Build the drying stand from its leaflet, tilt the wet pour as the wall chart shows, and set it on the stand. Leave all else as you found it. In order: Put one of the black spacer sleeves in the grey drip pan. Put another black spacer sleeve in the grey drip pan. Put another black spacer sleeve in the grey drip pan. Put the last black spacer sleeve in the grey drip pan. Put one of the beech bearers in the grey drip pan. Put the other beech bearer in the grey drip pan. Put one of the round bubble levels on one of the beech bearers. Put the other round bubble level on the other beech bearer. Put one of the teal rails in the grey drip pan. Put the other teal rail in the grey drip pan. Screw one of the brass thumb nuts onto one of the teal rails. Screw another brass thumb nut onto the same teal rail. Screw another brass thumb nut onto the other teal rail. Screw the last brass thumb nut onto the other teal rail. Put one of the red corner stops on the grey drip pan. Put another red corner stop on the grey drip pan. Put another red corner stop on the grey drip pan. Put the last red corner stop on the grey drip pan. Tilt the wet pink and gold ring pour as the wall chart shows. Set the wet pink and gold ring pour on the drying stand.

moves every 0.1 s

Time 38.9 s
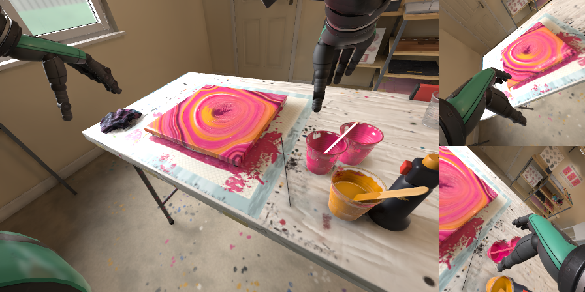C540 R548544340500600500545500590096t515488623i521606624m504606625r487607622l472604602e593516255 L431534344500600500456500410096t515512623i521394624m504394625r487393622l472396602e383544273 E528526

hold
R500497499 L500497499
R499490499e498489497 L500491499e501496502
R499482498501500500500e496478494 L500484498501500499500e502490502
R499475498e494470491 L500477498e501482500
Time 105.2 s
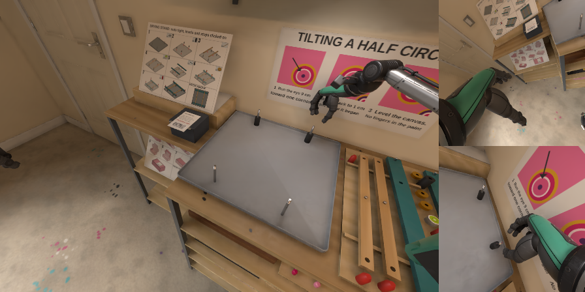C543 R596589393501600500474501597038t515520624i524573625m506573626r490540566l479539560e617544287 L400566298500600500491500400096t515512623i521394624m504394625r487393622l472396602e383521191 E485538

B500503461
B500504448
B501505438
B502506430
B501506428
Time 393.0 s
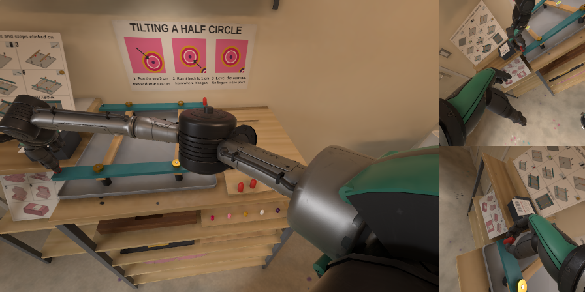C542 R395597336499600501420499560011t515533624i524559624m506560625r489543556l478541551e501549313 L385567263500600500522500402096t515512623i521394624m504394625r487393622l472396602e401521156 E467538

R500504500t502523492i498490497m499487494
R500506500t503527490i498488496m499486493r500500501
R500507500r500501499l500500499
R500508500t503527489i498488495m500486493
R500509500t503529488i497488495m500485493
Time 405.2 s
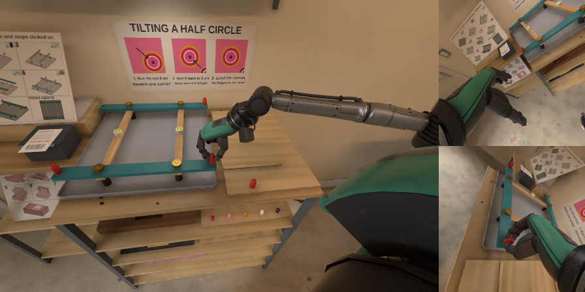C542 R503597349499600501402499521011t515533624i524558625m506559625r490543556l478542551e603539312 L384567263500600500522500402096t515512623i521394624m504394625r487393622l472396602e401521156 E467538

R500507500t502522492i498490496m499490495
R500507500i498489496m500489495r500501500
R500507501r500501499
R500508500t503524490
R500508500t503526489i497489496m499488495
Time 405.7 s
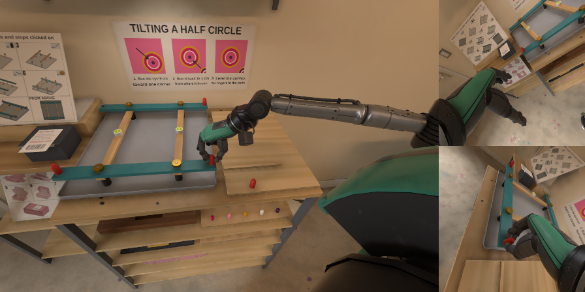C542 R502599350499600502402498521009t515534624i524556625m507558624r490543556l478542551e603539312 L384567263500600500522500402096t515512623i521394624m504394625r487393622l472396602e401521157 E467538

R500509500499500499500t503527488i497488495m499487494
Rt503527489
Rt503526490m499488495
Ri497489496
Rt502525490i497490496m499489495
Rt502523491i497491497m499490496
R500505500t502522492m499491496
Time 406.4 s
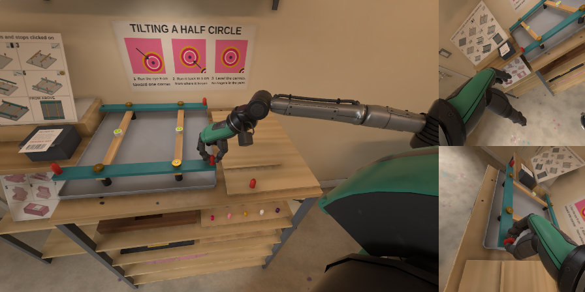C542 R502599350499600502402499521009t515533624i524556625m506558624r490543556l478542551e603539313 L384567263500600500522500402096t515512623i521394624m504394625r487393622l472396602e401521157 E467538

R500500500i498491497
R500498501t501511497i499495498m500495498
Rt501500500i500499500m501500500
Rt500499500i500501500m501501500
R500499500t500499500i500502500m500501500
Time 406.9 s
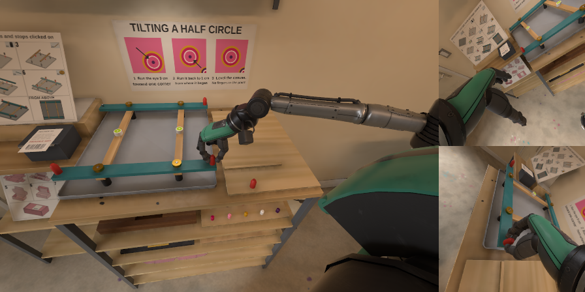C542 R503598349500600501402499521013t515531624i524557626m507559625r490543556l478542551e603539312 L385567263500600500522500402096t515512623i521394624m504394625r487393622l472396602e401521156 E467538

Rt500499499i500502499m500502499
Rt500498499i500503499m500503499
Rt500492500i500511500m500509500r500498503l500499501
Ri500511501m500509501r500497504l501497503
Rt500496501r500498506l501498505
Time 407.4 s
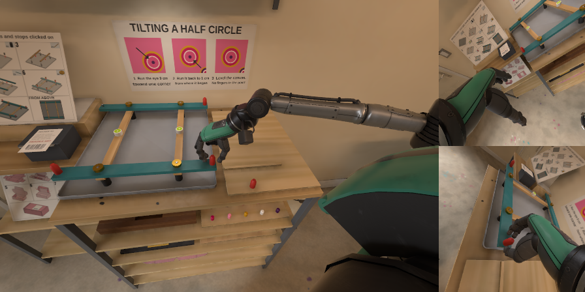C542 R503598349500600501402499521028t515524624i524567625m506568625r490541559l478540553e603539312 L384567263500600500522500402096t515512623i521394624m504394625r487393622l472396602e401521156 E467538

hold
R501493500m500501500
R502481499500499500500r500500502l500500502
R513475496500496500500r500500502
R532480491499493500500r500500502l500500502
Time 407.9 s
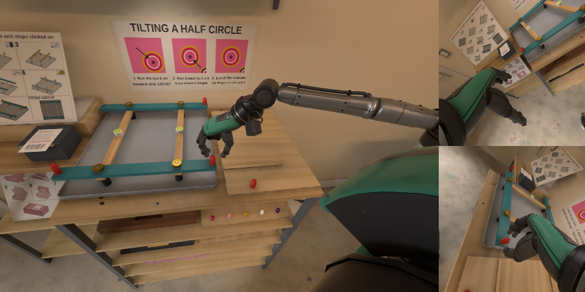C542 R507591348500600501401499517032t515524624i524570626m506570625r490540564l478539558e605537310 L385567263500600500522500402096t515512623i521394624m504394625r487393622l472396602e401521156 E467538

R547488487499492500500r500500502
R553495484499491499500l501500502
R552502484499490499500r500500501
R548509486499490499500
R537518490499492500500
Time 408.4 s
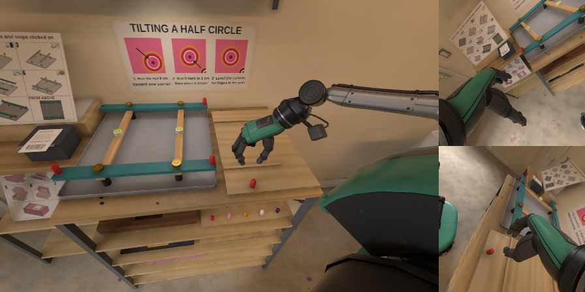C542 R530590341500600501400500502032t515524624i524570626m506570625r490540566l479539560e617525291 L384567263500600500522500402096t515512623i521394624m504394625r487393622l472396602e401521156 E467538

R521527495499493500500
R509528498499495499500
R503523500
R501515500
R500507500
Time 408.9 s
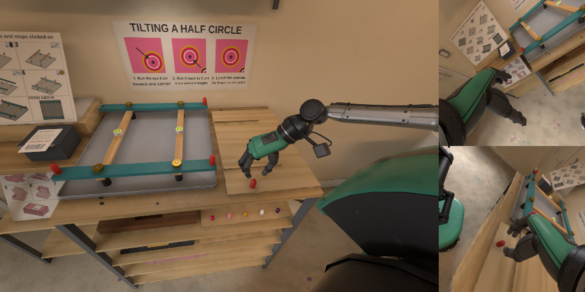C542 R536602340501600499400501495032t515524624i524570626m506570625r490540566l479539560e617525291 L385567263500600500522500402096t515512623i521394624m504394625r487393622l472396602e401521156 E467538

hold
hold
hold
hold
R500509499501500501500
R500518498
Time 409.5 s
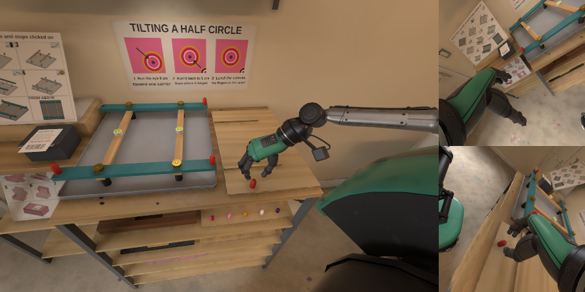C542 R536605340500600500400500495032t515524624i524570626m506570625r490540566l479539560e617525291 L384567263500600500522500402096t515512623i521394624m504394625r487393622l472396602e401521156 E467538

R500521499
R501518500
R501514500
R500511499
R500506499
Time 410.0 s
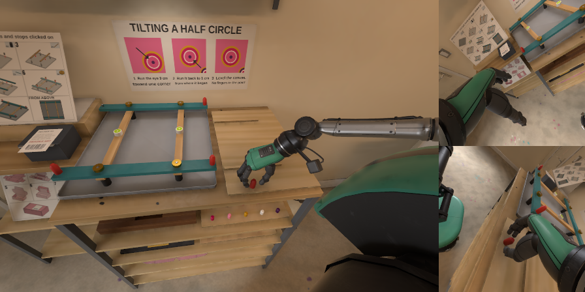C542 R536613339500600500400500495032t515524624i524570626m506570625r490540566l479539560e616527294 L384567263500600500522500402096t515512623i521394624m504394625r487393622l472396602e401521156 E467538

hold
hold
Rt500503500i500496500m500498500
Rt500509500i500491500m500492500
Rt500512500i500488500m500488500
Rt500505500i499493500m500493500
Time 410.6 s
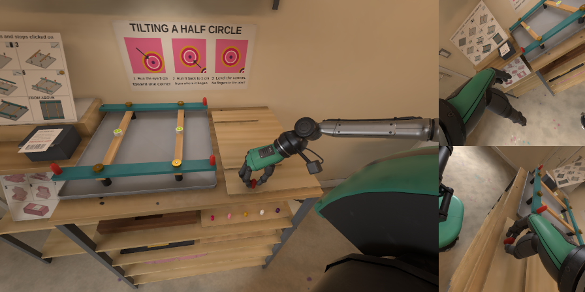C542 R536613339500600500400500495016t515531625i524562626m506563625r490540566l479539560e616527294 L384567263500600500522500402096t515512623i521394624m504394625r487393622l472396602e401521156 E467538

Rt500504500i499496500m500495500
Rt500503499i499498499m500499499l500500499
Rt501508497i499496498m500497498r500500498l500500498
Rt501512496i499495498m500495497r500500497l501500497
Rt500508498i500497499m500497499r500500497
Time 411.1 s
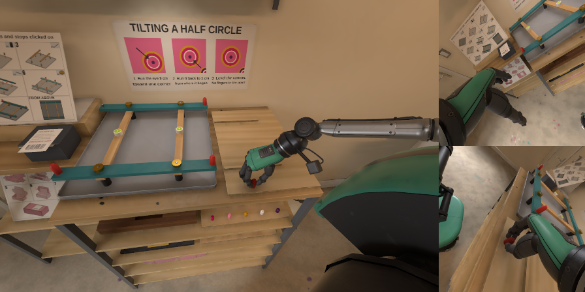C542 R536613339500600500400500495011t515534624i523558625m507561625r490540564l479539557e616527294 L385567263500600500522500402096t515512623i521394624m504394625r487393622l472396602e401521156 E467538

Rt500507498r500500497l501500497
Rr500500497
Rm499496498r500500497l500500498
Rr500500497l500500498
R500498500
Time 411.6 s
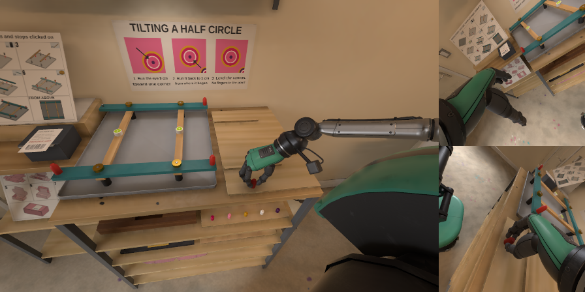C542 R536613339500600500400500495011t515534624i524558625m506561625r490540559l479539554e616527294 L385567263500600500522500402096t515512623i521394624m504394625r487393622l472396602e401521156 E467538

R500487500r500501498l500501498
R499474502e505498490
R498464511
R496461521r500501499l500501499
R493465534t500508498i499496499
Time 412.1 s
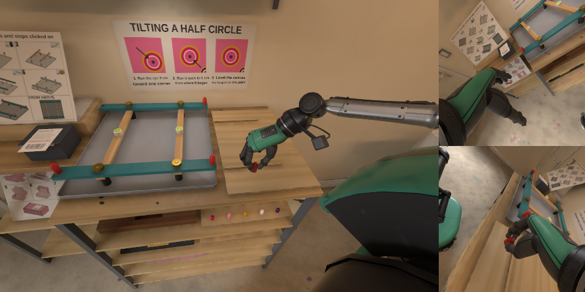C542 R535597346500600501400500495011t515534624i524558625m506561625r490541557l478541552e617527292 L385566263500600500522500402096t515512623i521394624m504394625r487393622l472396602e401521156 E467538

R492473544t500509497m500495498r500501499l500501499
R491478549t500506498i499497499m500496498r499501499l500501499
R491480547t500507498
R492482539t500508498i499496499m500495498r500501499
R495486530t500510497
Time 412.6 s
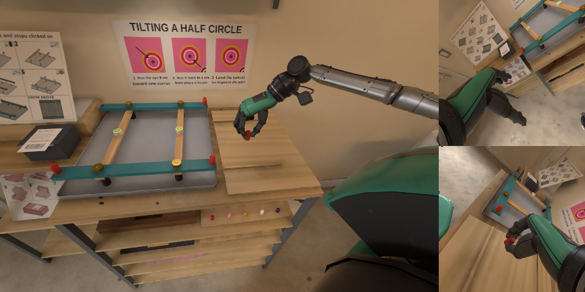C542 R530587368500600500400500495010t515534624i524558625m506561625r490543556l478542551e608534307 L385566263500600500522500402096t515512623i521394624m504394625r487393622l472396602e401521156 E467538

R498493516
R499497506t500506498i500498499m500496499
hold
hold
hold
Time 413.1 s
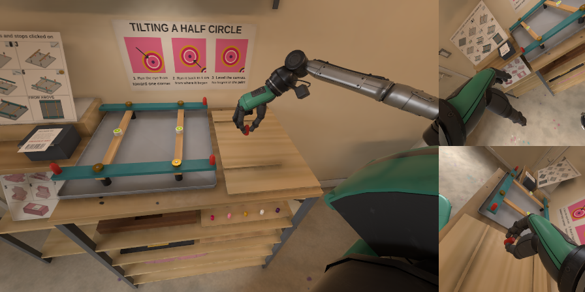C542 R530586371500600500400500495011t515534624i524558625m506561625r490543556l478542551e605536310 L385566263500600500522500402096t515512623i521394624m504394625r487393622l472396602e401521156 E467538

B504503504
B510507510
B517512517
B524516524
B531521530
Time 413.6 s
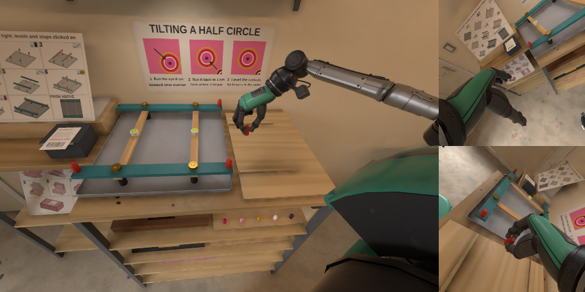C542 R530586371500600501400500495011t515534624i524558625m506561625r490543556l478542551e608536308 L384566263500600500522500402096t515512623i521394624m504394625r487393622l472396602e401521157 E467538

B535524535
B538527539
B540528542
B541529542
B541529541
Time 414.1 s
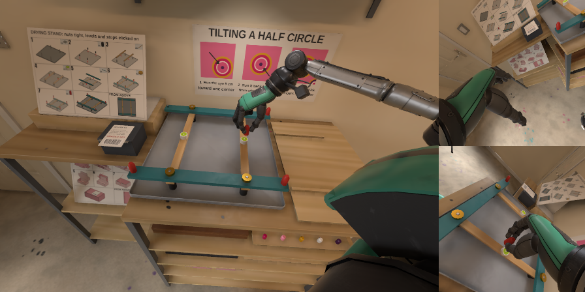C542 R530586371500600500400500495011t515534624i524558625m506561625r490543556l478542551e609535307 L385566263500600500522500402096t515512623i521394624m504394625r487393622l472396602e402521157 E467538

B539528540
B536525537
B531522532
B526518526
B519513519
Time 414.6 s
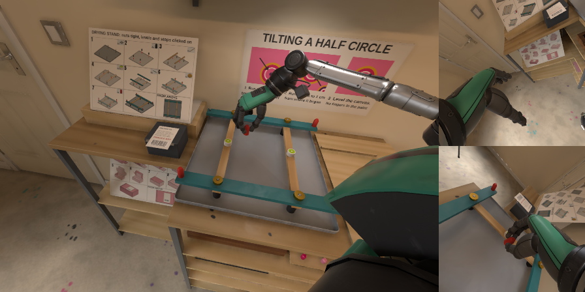C542 R530586371500600500400500495011t515534624i524558625m506561625r490543556l478542551e608535308 L385567263500600500522500402096t515512623i521394624m504394625r487393622l472396602e402521156 E467538

B513508512
hold
hold
hold
hold
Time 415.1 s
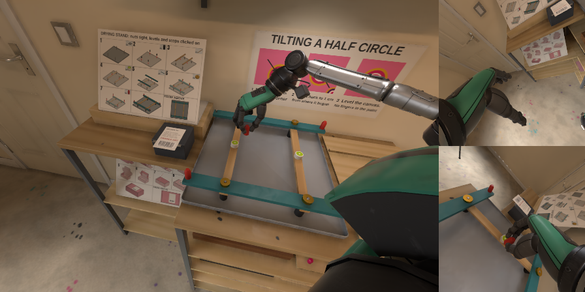C542 R530586371500600501400500495011t515534624i524558625m506561625r490543556l478542551e605536310 L384566263500600500522500402096t515512623i521394624m504394625r487393622l472396602e401521156 E467538

hold
R498500502
R494500511500501500500
R490500521500504500500t499505499m500495498
R487500527500510500500
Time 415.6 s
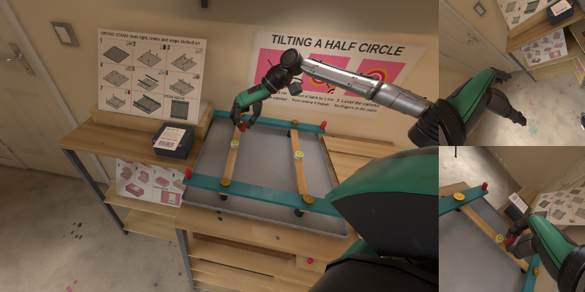C542 R527586377500600500400500500011t515534624i524558625m506561625r490543556l478542551e602537313 L385566263500600500522500402096t515512623i521394624m504394625r487393622l472396602e401521156 E467538

R487500529500516500500
R486500529501519500500t500508497i499497499m500495497
R486500528501520500500t500509497m500494497
R486499528501520500500t500510497
R486499529501520500500i499496499
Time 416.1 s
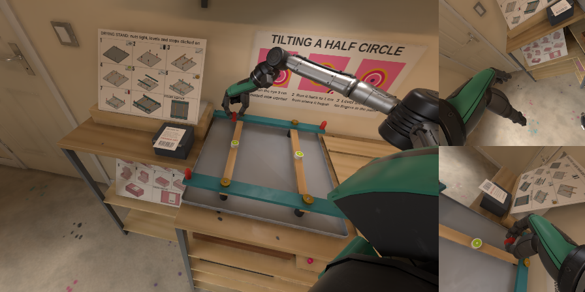C542 R520586392500600500406500533010t515534624i524557625m506560625r490543556l478542551e595540319 L385566263500600500522500402096t515512623i521394624m504394625r487393622l472396602e401521156 E467538

R486500529501519500500
R486500529501519500500
R486500529501520500500
R486500529501520500500e479499512
R486500529501520500500e477497512
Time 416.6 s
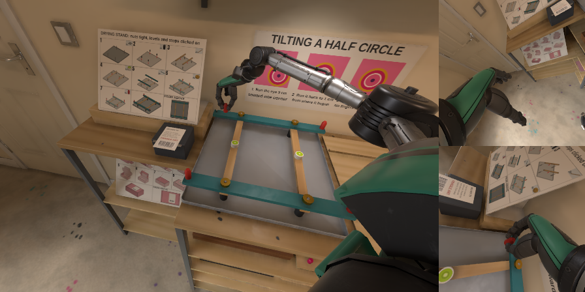C542 R513586407500600500423500563010t514534624i524557625m506560625r490543556l478542551e584542326 L385566263500600500522500402096t515512623i521394624m504394625r487393622l472396602e401521156 E467538

R486499529501520500500
R486501528500520500500
R487503528500519500500
R488508526501517499500
R490513521501515499500
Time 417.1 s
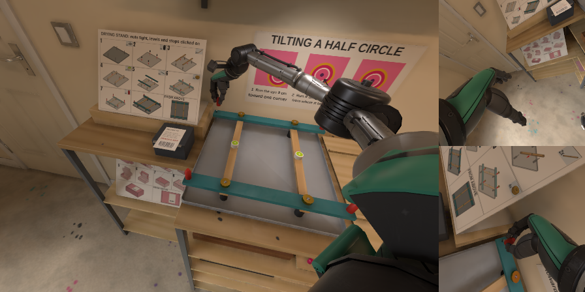C542 R506588420500600499445501584010t514534624i524557625m506560625r490543556l478542551e569542332 L385567263500600500522500402096t515512623i521394624m504394625r487393622l472396602e401521156 E467538

R494516512501509500500
R498515505
R501510501501501500500t501507498i499498499m500495498
Rt500506498m500496498
hold
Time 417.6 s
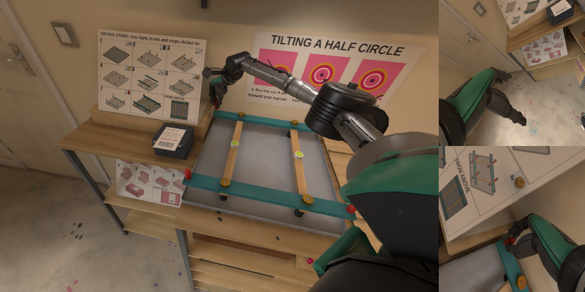C542 R505594424500600500452500588011t515534624i523557625m506560624r490543556l478542551e564544332 L384567263500600500522500402096t515512623i521394624m504394625r487393622l472396602e401521156 E467538

hold
Rt500506499
hold
hold
R500501500
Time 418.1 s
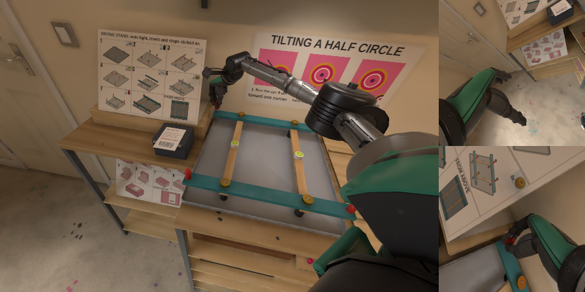C542 R505594423500600500452500588011t514533624i523557625m506560624r490543556l478542551e565544332 L384567263500600500522500402096t515512623i521394624m504394625r487393622l472396602e401521156 E467538

R499504500
R499505500
R499503501
R500502501
R499501500
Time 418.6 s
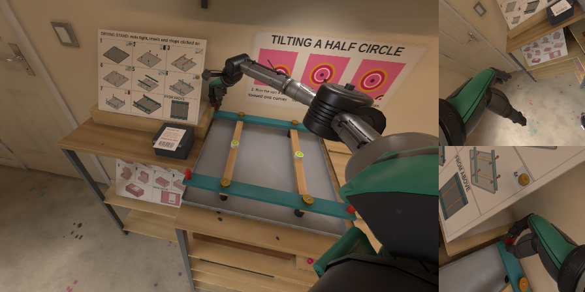C542 R504596424500600500452500588011t514533624i523557625m506560624r490543556l478542551e564545333 L385567263500600500522500402096t515512623i521394624m504394625r487393622l472396602e401521156 E467538

R500501499
R500501498
hold
R501501499
R501501500
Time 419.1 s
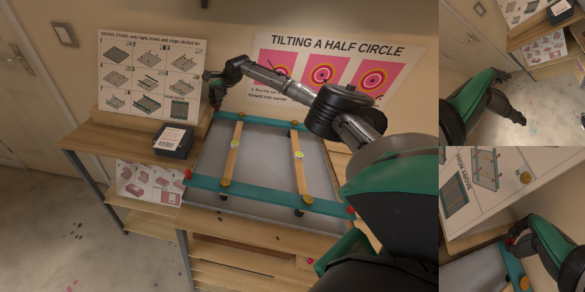C542 R505596423500600500452500588011t514533624i523557625m506560624r490543556l478542551e564545332 L385567263500600500522500402096t515512623i521394624m504394625r487393622l472396602e401521156 E467538

R501501501
hold
R499501500
hold
hold
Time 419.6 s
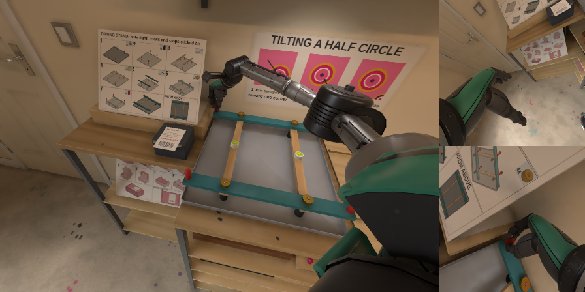C542 R504597424500600500452500588011t514533624i523557625m506560624r490543556l478542551e564545332 L385567263500600500522500402096t515512623i521394624m504394625r487393622l472396602e401521156 E467538

hold
R500501500t501513496i500496499m500494498r500500501l501500501
R500504500t502521492i499492497m500490496
R500506500t502522491i498491497m500489496
R500507500i498491497m500488495r499500499
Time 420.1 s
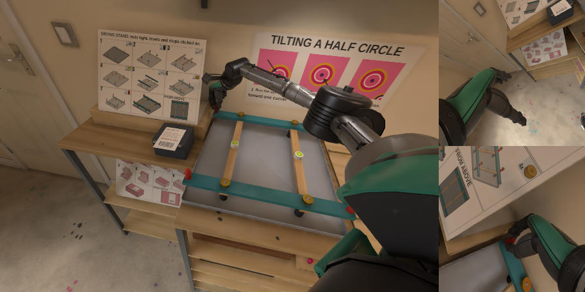C542 R504598424500600500452500588009t515535624i523557625m506560625r490543557l479542552e564546332 L384567263500600500522500402096t515512623i521394624m504394625r487393622l472396602e401521156 E467538

R500507500t502522491i498490496l500500499
R500509500t502525490i498489496m499486494
R500510500t502527488i498488495m499485493
R500510500t503529487
R500511500t503528488
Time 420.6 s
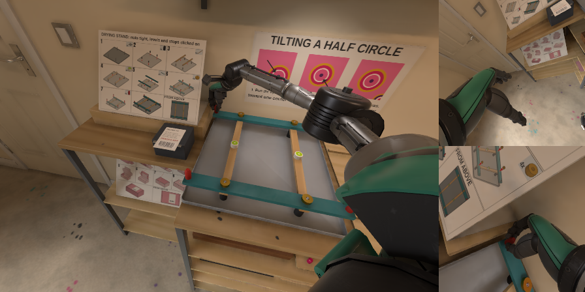C542 R504599424500600501452499588008t515535624i524555624m507560624r490543556l478542551e563546333 L384567263500600500522500402096t515512623i521394624m504394625r487393622l472396602e401521157 E467538

Rt503527488i497490496
hold
Rt503526489i497491497m499486494
hold
R500507500
R500503500t503525490i498491496m498487494
R500501500t501513496i499495498m499493497
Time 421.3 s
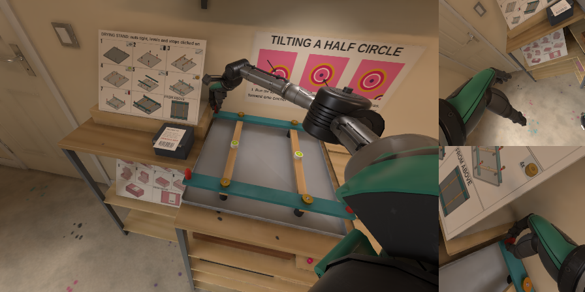C542 R504599424500600501452499588008t514535624i523556625m507560624r490543556l478542551e564546333 L384567263500600500522500402096t515512623i521394624m504394625r487393622l472396602e401521157 E467538

Rt500499500i500499500m501500500
Ri500501500m501501500
Rt500499500i500502500m501502500
Rt500499500i500503500m500502500
Rt500498500i500503500m500502500
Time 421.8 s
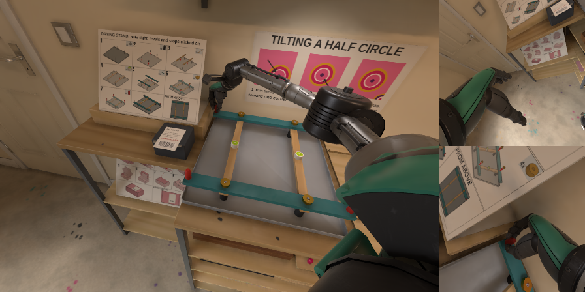C542 R505599424500600500452500588014t514532624i523558625m507563625r490543556l478542551e564546332 L385567263500600500522500402096t515512623i521394624m504394625r487393622l472396602e401521156 E467538

Rt501492500i500511500m500509500r500500503l500499503
Rt501492500i500511500r500499504
Rm499505500r501497504l501498506
Rr500499505
R500493500r500499505l500500503
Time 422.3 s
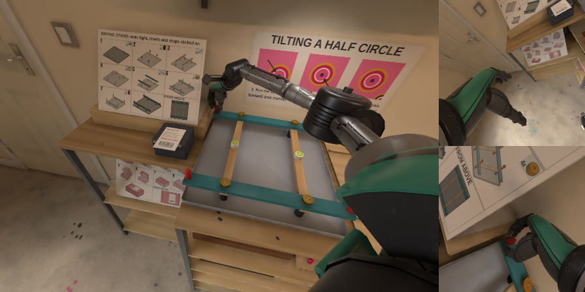C542 R505599424500600500452500588032t515524624i523570625m506571625r490540561l479539557e564546332 L385567263500600500522500402096t515512623i521394624m504394625r487393622l472396602e401521156 E467538

R500482500r500500504l500500502
R500468500500499500500l500500502
R500457500500496500500
R500451498500494500500r500500501
R501448496500493500500
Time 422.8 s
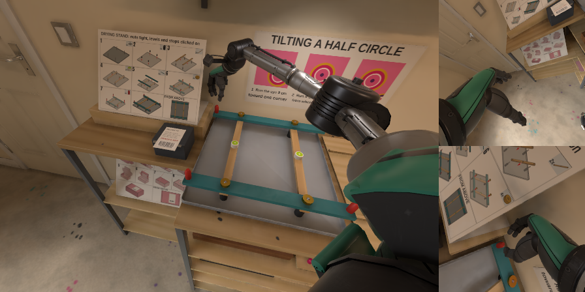C542 R505582423500600500448500586032t515523624i523570625m506571625r490540566l478540559e565541333 L385567263500600500522500402096t515512623i521394624m504394625r487393622l472396602e401521156 E467538

R503454486500492499500
R508465472500492499500
R512479460499492500500e542493488
R514491452499493500500e547496483
R514499449499493500500
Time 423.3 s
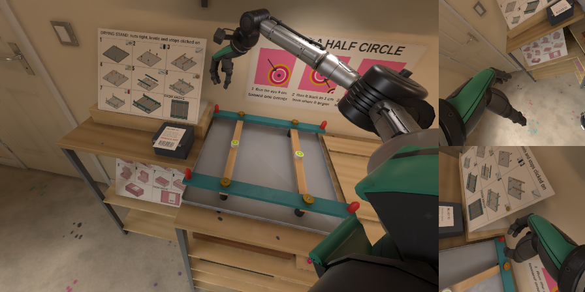C542 R508566411501600501438500578032t515523624i523570625m506571625r490540566l478540559e580535328 L385566263500600500522500402096t515512623i521394624m504394625r487393622l472396602e401521156 E467538

R514500449499492500500
R513501449498492500500
R513501449498492500500
R513501449499492500500
R514501449499492500500
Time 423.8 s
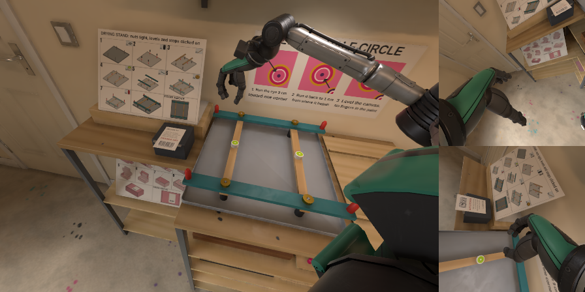C542 R516566382501600501427500568032t515523624i523570625m506571625r490540566l478540559e600535315 L385567263500600500522500402096t515512623i521394624m504394625r487393622l472396602e401521156 E467538

R513501450498492500500
R512501454498493500500
R511501460499495500500
R509501466499497500500
R507501473
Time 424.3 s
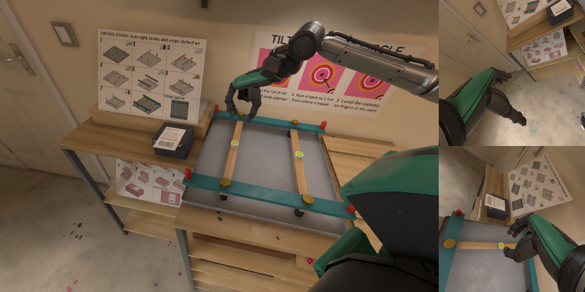C542 R522566359501600501420500560032t515523624i523570625m506571625r490540566l478540559e612531301 L385566263500600500522500402096t515512623i521394624m504394625r487393622l472396602e401521156 E467538

R505501480
R503500487
R501500494
hold
hold
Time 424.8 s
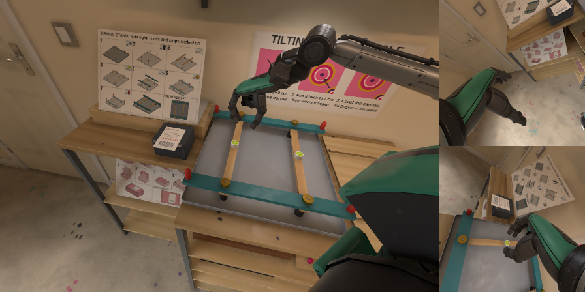C542 R524566353501600500420501560032t515523624i523570625m506571625r490540566l478540559e615529296 L385566263500600500522500402096t515512623i521394624m504394625r487393622l472396602e401521156 E467538

hold
hold
B501503504
B504510515
B508521530
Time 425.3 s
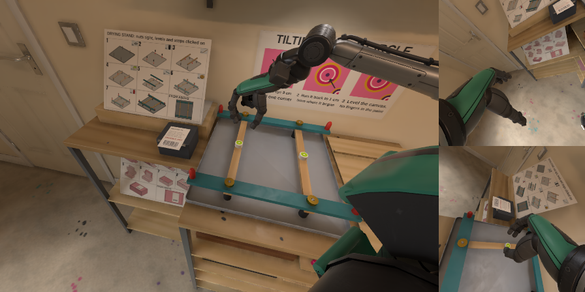C542 R523567353500600500420500560032t515523624i523570625m506571625r490540566l478540559e615529295 L384566263499600500522500402096t515512623i521394624m504394625r487393622l472396602e400521157 E467538

B511532545
B514541558
B516548567
B517551571
B516551572
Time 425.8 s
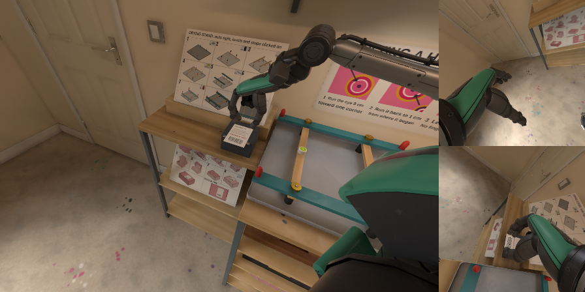C542 R524566353501600500420501560032t515523624i523570625m506571625r490540566l478540559e620529293 L385567263500600500522500402096t515512623i521394624m504394625r487393622l472396602e403521159 E467538

B515548568
B514542560
B512534549
B509524534
B505512517
